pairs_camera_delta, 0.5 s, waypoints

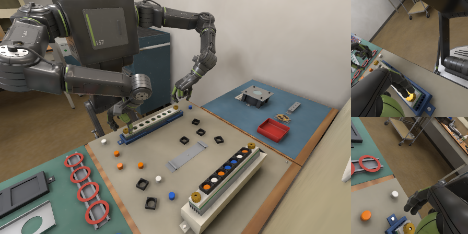R -212 46 651, 0 79 62, -93 -22 28, 51, tips 15 9 124, 24 73 125, 6 76 125, -10 40 66, -21 39 60. L 35 -92 833, -1 80 60, 97 -15 22, 41, tips 15 -20 124, 23 -77 126, 6 -77 125, -10 -40 66, -21 -39 60. Base. Camera 520, 1 -79 -61

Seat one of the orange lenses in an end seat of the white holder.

R: position x=-7 y=+13 z=-19 rotation rx=+0.2 ry=-42.4 rz=-32.6 grip=-21 thumb thumb_x=+0 thumb_y=+12 thumb_z=+0 index index_x=+0 index_y=-6 index_z=+0 middle middle_x=+0 middle_y=-10 middle_z=-1 ring ring_x=+0 ring_y=+0 ring_z=+0 little little_x=+0 little_y=+0 little_z=+0 | L: position x=+23 y=-9 z=+16 rotation rx=+0.9 ry=-39.7 rz=-30.2 grip=-26 thumb thumb_x=+1 thumb_y=-11 thumb_z=-2 index index_x=+0 index_y=+12 index_z=-1 middle middle_x=+0 middle_y=+12 middle_z=-1 ring ring_x=+0 ring_y=+0 ring_z=-1 little little_x=+1 little_y=+0 little_z=+0 | base forward=+0 left=+0 turn_left=+0.0
